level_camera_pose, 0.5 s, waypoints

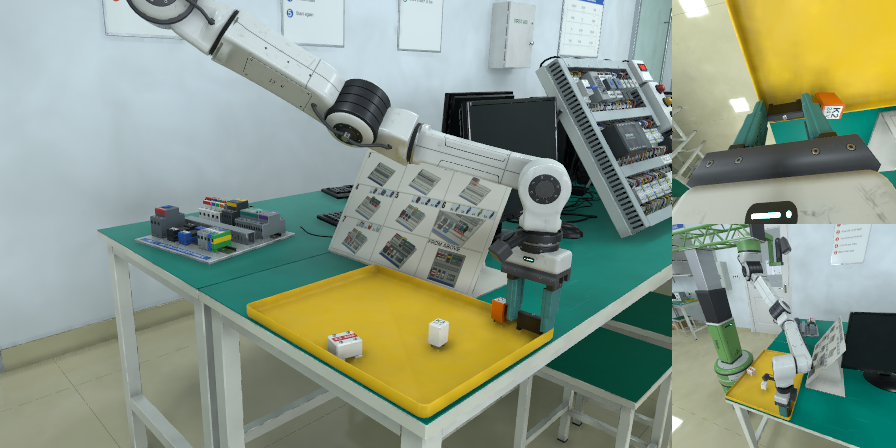R 323 382 813, 0 100 0, -67 0 74, 49. Base. Camera 418, 0 26 96, 100 0 0
R581595453500600500433500574049 B500500500

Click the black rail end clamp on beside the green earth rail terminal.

R580577454500600500432500574039
